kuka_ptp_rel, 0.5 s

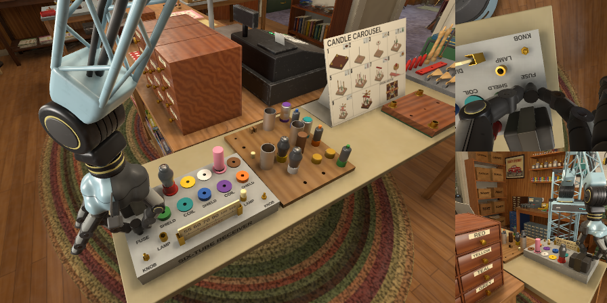R joints -4 44 9 98 -7 38 -36, 744 129 84, 0 3 -100, 63 77 3, 19, tips 0 -23 175, 30 113 167, 0 19 177, -30 115 165. Torso joints 506. Camera 398 239 560, 44 -59 -68, -82 -58 -3

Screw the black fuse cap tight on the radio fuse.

PTP_REL {A1 -3.11, A2 -0.20, A3 -4.31, A4 0.11, A5 4.92, A6 -0.41, A7 14.88}
GRIP(20.6)
SET_thumb({thumb_x 0.0, thumb_y -14.9, thumb_z 5.1})
SET_index({index_x 0.0, index_y 3.9, index_z -2.6})
SET_middle({middle_x 0.0, middle_y 21.9, middle_z 8.2})
SET_ring({ring_x 0.0, ring_y 4.9, ring_z -3.7})
